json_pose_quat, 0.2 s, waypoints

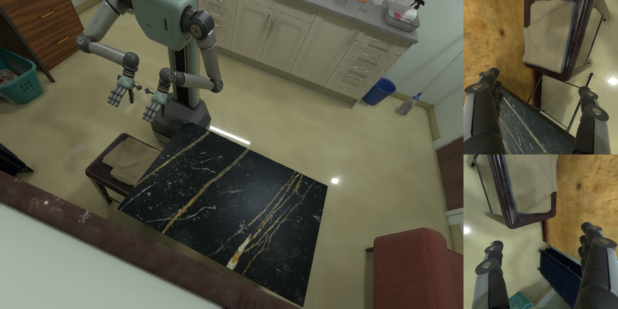R 492 -27 762, 62 -1 -78, 78 1 62, 126, tips 0 -75 145, 23 73 147, 0 74 147, -23 74 147. L 488 187 761, 62 0 -79, -79 -1 -62, 126, tips 0 75 145, 23 -74 147, 0 -74 146, -23 -74 146. Base. Camera 1064 766 1709, -51 -9 -85, -41 90 15
{"right": {"position": [0.492, -0.027, 0.762], "rotation": [0.236, 0.666, 0.670, 0.230], "gripper": 0.126, "thumb": [0.000, -0.075, 0.145], "index": [0.023, 0.073, 0.147], "middle": [0.000, 0.074, 0.147], "ring": [-0.023, 0.074, 0.147]}, "left": {"position": [0.488, 0.187, 0.761], "rotation": [0.229, -0.671, 0.666, -0.232], "gripper": 0.126, "thumb": [0.000, 0.075, 0.145], "index": [0.023, -0.074, 0.147], "middle": [0.000, -0.074, 0.146], "ring": [-0.023, -0.074, 0.146]}, "base": [0.000, 0.000, 0.000]}

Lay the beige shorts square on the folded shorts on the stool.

{"right": {"position": [0.487, -0.027, 0.763], "rotation": [0.240, 0.664, 0.667, 0.237], "index": [0.023, 0.074, 0.147], "middle": [0.000, 0.073, 0.147]}, "left": {"position": [0.483, 0.187, 0.762], "rotation": [0.237, -0.668, 0.663, -0.240], "thumb": [0.000, 0.076, 0.145], "ring": [-0.023, -0.074, 0.147]}}
